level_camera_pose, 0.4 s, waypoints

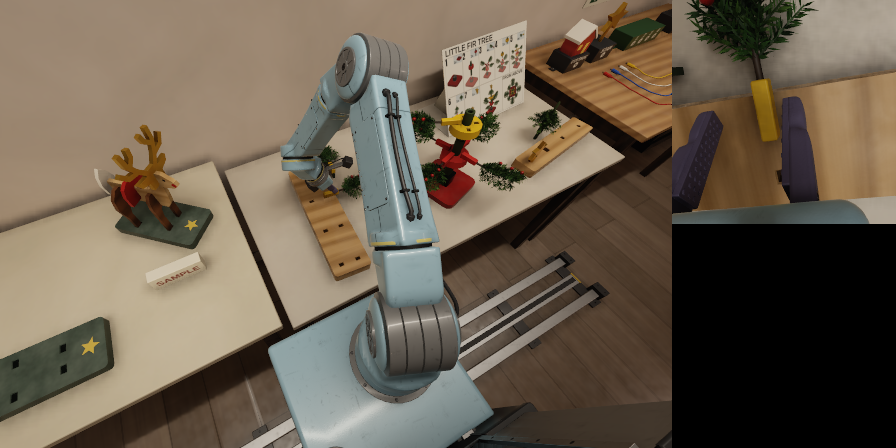R -8 725 609, 46 87 20, 40 0 -91, 44. Base. Camera 808, 0 83 55, 100 0 0
R498681402546587520540500409044 B500500500

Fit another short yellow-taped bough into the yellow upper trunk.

R499690406546587519538500408044
